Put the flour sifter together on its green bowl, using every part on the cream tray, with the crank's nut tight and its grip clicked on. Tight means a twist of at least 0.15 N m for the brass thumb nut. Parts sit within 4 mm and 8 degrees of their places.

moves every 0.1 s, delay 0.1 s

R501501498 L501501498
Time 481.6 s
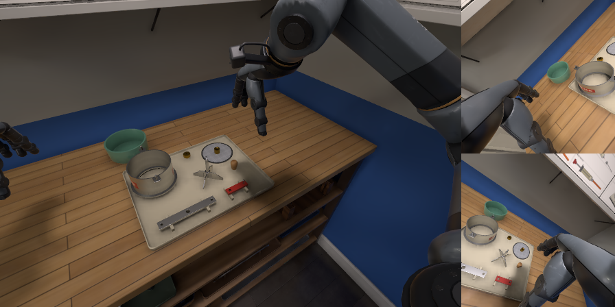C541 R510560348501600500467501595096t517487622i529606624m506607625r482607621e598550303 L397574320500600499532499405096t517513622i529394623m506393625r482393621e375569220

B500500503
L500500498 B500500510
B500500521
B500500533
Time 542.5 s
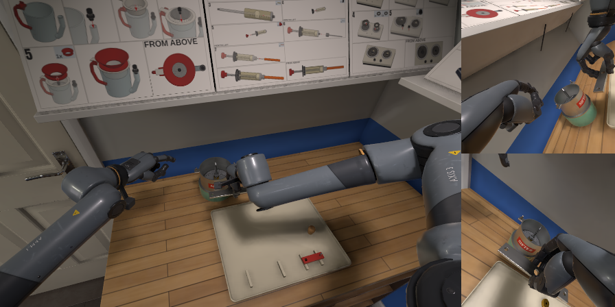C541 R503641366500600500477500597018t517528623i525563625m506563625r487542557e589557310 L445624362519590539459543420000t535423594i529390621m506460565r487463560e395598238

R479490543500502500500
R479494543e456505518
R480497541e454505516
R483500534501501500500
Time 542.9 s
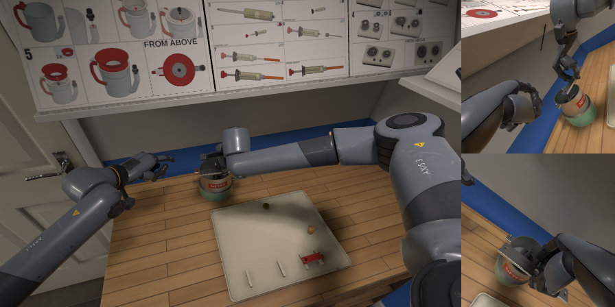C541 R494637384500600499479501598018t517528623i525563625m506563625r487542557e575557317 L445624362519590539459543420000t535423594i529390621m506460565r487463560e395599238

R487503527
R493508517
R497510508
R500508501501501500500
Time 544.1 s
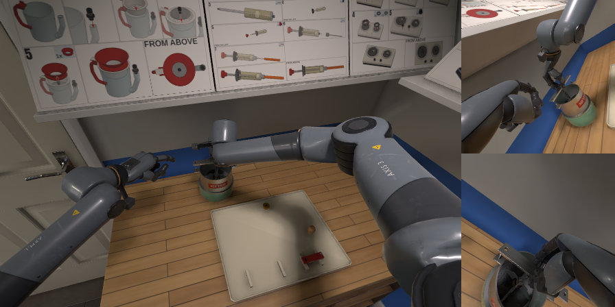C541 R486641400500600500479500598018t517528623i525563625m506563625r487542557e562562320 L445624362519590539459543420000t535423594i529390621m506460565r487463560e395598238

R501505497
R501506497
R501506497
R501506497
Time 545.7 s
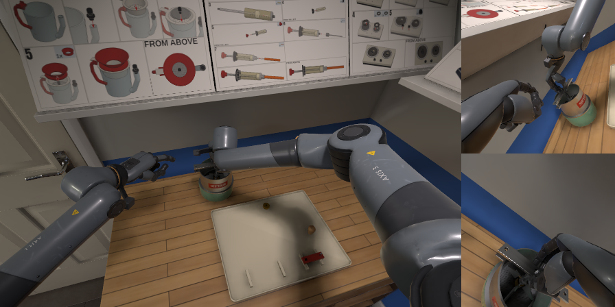C541 R486646401500600502478498598018t517528623i525563625m506563624r487542557e561566320 L445624362519590539459543420000t535423594i529390621m506460565r487463560e395598238

R502501497499500500500
R502501497498501500500
Rt504526491r500501499
hold
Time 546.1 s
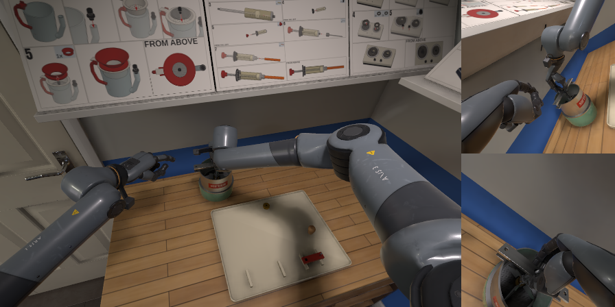C541 R486646401500600500479500598018t517528623i525563625m506563624r487542557e561565320 L445624362519590539459543420000t535423594i529390621m506460565r487463560e395598238

R501500497
R501500496
R502500496
R503500497
hold
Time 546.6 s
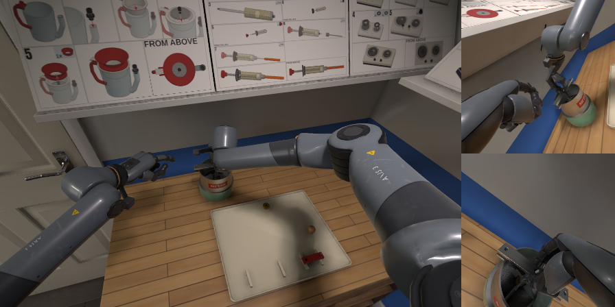C541 R486646400500600500479500598018t517528623i525563625m506563625r486543556e561565320 L445624362519590539459543420000t535423594i529390621m506460565r487463560e395598238

R503500498
R502501499
R501502498
R502503497
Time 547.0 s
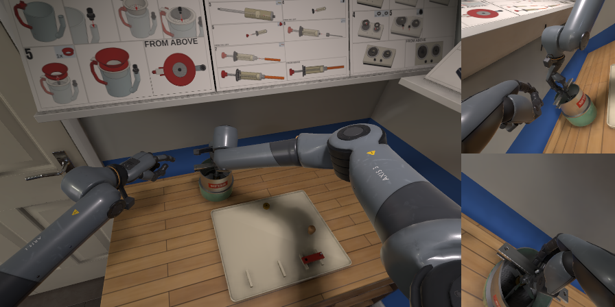C541 R486646401500600500479500598018t517528623i525563625m506563625r486543556e561566320 L445624362519590539459543420000t535423594i529390621m506460565r487463560e395598238

R502504497
R502505497
R502505497
R502506497
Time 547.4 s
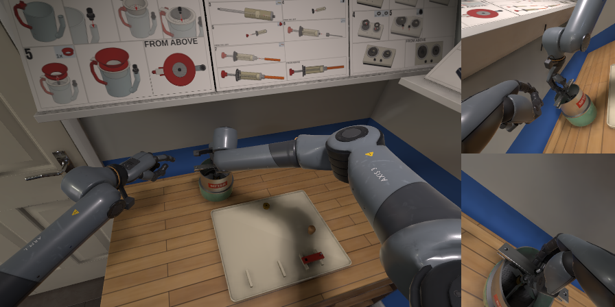C541 R486648401500600500479500598018t517528623i525563625m506563624r486543556e560566320 L445624362519590539459543420000t535423594i529390621m506460565r487463560e395598238

R502508497
R502508497
R502508497
hold
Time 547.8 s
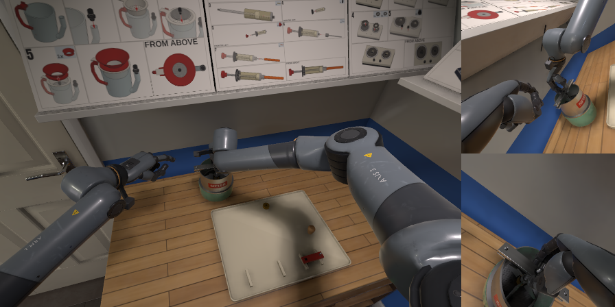C541 R486648401500600501479499598018t517528623i525563624m506562624r486543556e560567320 L445623363519590539459543420000t535423594i529390621m506460565r487463560e395598239

R501501499500500500500 L501501500
hold
hold
hold
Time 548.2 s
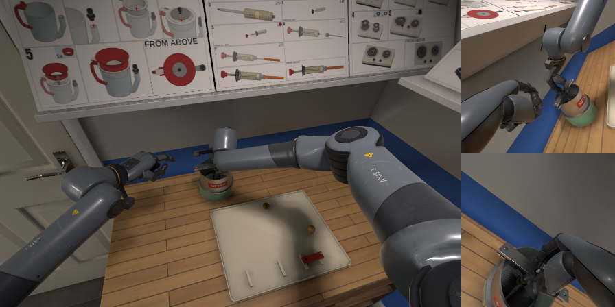C541 R486648401500600501479499598018t518528623i525563624m506562624r486543556e560567320 L445623363519590539459543420000t535423594i529390621m506460565r487463560e395598239

hold
hold
hold
R501501498
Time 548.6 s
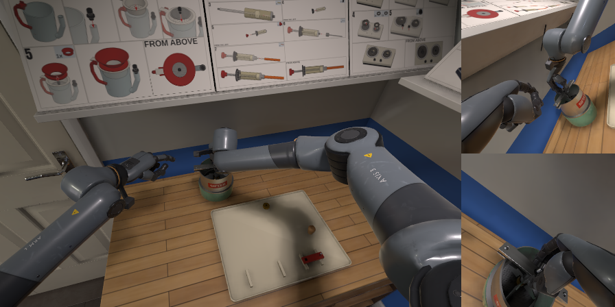C541 R486648401500600501479499598018t518528623i525563625m506562624r486543556e560567320 L445623362519590539459543420000t535423594i529390621m506460565r487463560e395598238

R501502497501500499500
R501502497
R501502497501500499500
R501502497
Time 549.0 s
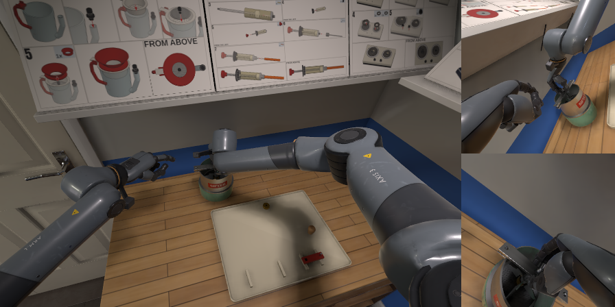C541 R486649401500600502479499598018t518528623i525563625m506562624r486543556e560567319 L445624362519590539459543420000t535423594i529390621m506460565r487463560e395598238

R501502497501500499500
R501502497
R501502497501501499500
hold
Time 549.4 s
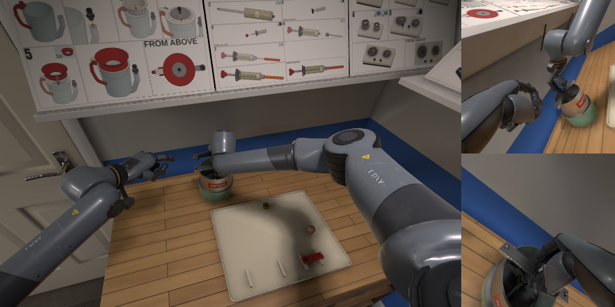C541 R486650401502600503479498598018t518528623i525563625m506562624r486543556e559568319 L445624362519590539459543420000t535423594i529390621m506460565r487463560e395598238

R501500497500500500500
hold
hold
hold
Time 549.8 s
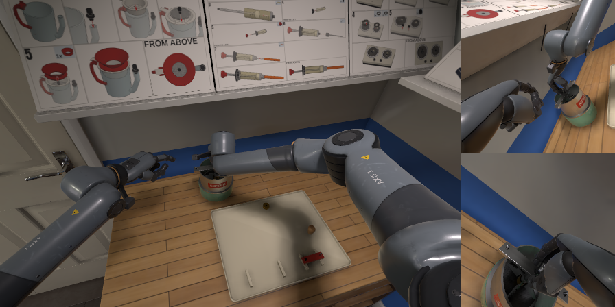C541 R486650401502600503479497598018t518528623i525563625m506562625r486543556e559568319 L445624362519590539459543420000t535423594i529390621m506460565r487463560e394598238

hold
hold
R501500497
Rt502526491
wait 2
Rt501517495i499492498m500492497
Rt501504499i500498499m500498499
R501499497t500499500i500501500m500501500
Rt500499500i500501500m500501500
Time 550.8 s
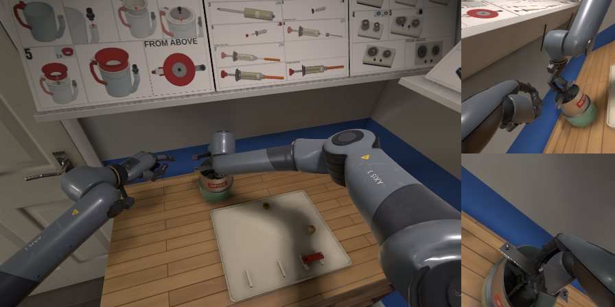C541 R486650401502600503479497598019t517528623i525563625m506563625r486543556e559568319 L445624362519590539459543420000t535423594i529390621m506460565r487463560e395598238

Rt500498500i500502500m500502500
Rt500498500i500502500m500502500
Rt500495500i501506500m500506500r500499503
Rt500496500r500499505
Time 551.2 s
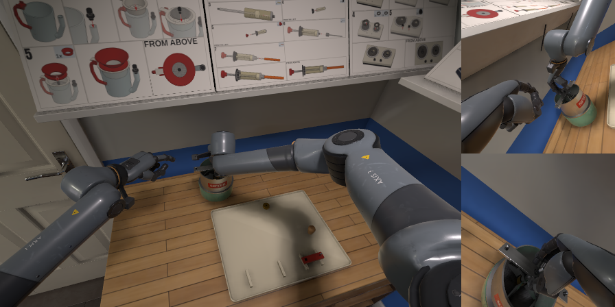C541 R486649400502600503479497598024t517525624i525566625m506565625r486543556e559568319 L445624362519590539459543420000t535423594i529390621m506460565r487463560e394598238

Rt500498500r500500506
Ri500501500r500499505
Rt500501500r500499505
Rr500499504
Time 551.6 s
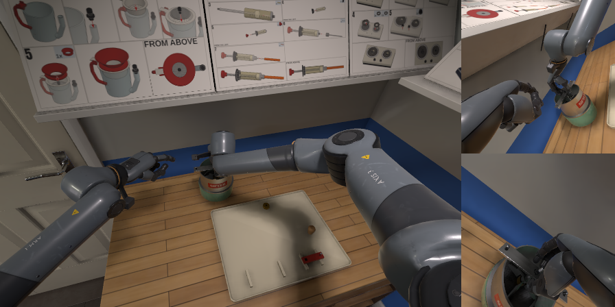C541 R486649400502600503479497598032t517522624i526571625m506571625r487542562e559568319 L445624362519590539459543420000t535423594i529390621m506460565r487463560e394598238

R501497497r500499503
R501489497
R501480497t500499500i500502500m500502500
R503472496
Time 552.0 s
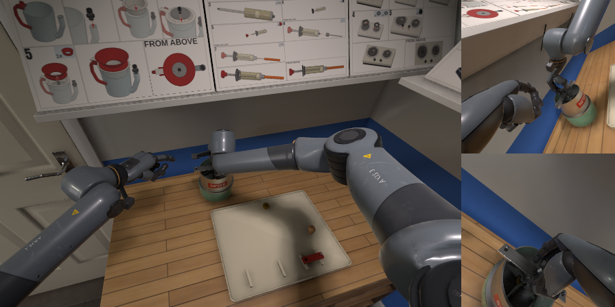C541 R486647400502600503479497598032t517523624i526571625m506571625r487540566e560567319 L445624362519590539459543420000t535423594i529390621m506460565r487463560e395598238

R508471492t500498500
R520478481e517485499
R531490470500499500500t500498500i500501500m500501500e529487494
R537499465
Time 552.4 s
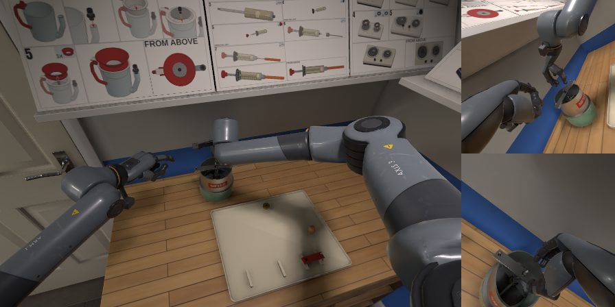C541 R490636397502600504479497598035t517521624i526573625m506573625r487540566e569560319 L445624362520590539459543420000t535423594i529390621m506460565r487463560e395598238

R539505463499499500500i500501500
R538509464
R537511464t500499500i500501500m500501500
R536513464498499500500
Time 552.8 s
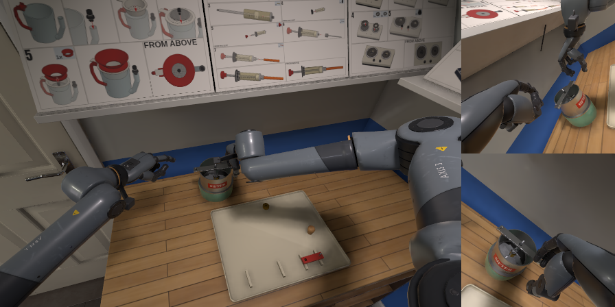C541 R504636384502600504478497597037t517520624i526574625m506573625r487540566e587557311 L445624362519590539459543420000t535423594i529390621m506460565r487463560e394598238

R537514465e523495483
R538515465e521495482
R536516466e518497482
R536517465499499500500
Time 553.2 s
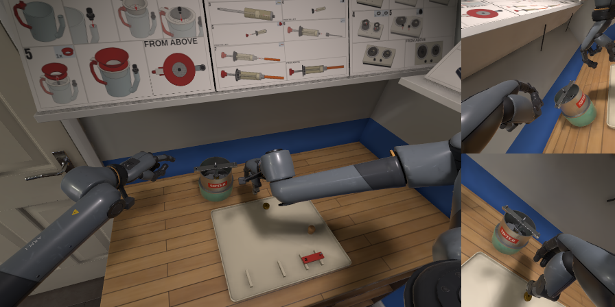C541 R522642367501600503477498597038t517519624i526574625m506574625r487540566e601553301 L445624362519590539459543420000t535423594i529390621m506460565r487463560e394598238

R536518466
R536519466
R536519466499499501500
R535519466
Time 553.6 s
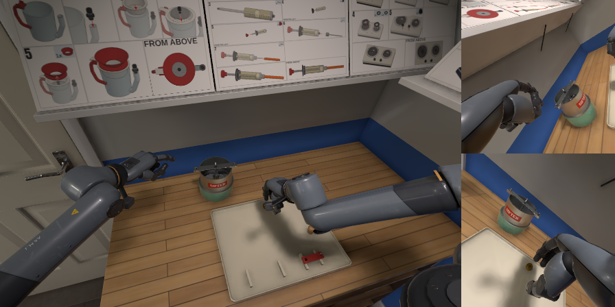C541 R535648354501600502476498597038t517519624i526574625m506574625r487540566e610550289 L445623362519590539459543420000t535423594i529390621m506460565r487463560e394598238

R535520467
R535521467
R535520468
R534520469499499500500
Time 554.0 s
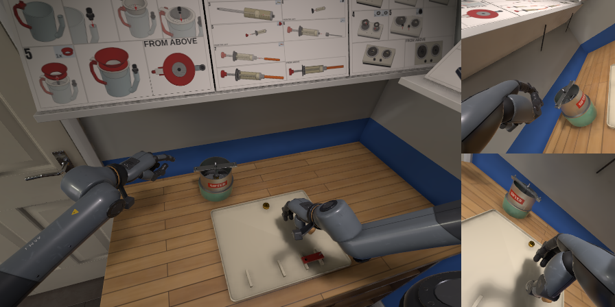C541 R552657338500600501475499597038t517519624i526574625m506574625r487540566e616546279 L445623362519590539459543420000t535423594i529390621m506460565r487463560e394598238

R531520471
R525521477
R517521485
R509519492
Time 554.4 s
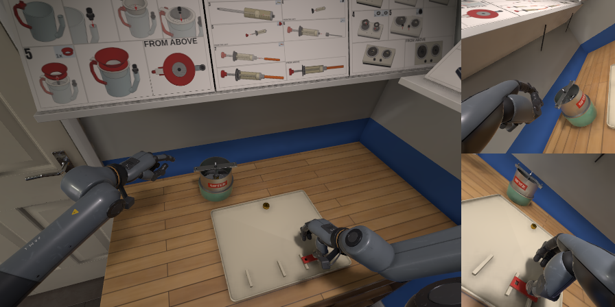C541 R565666326500600500474500597038t517519624i526574625m506574625r487540566e618545275 L445623362519590539459543420000t535423594i529390621m506460565r487463560e394598238

R504515496
R502508498
hold
hold
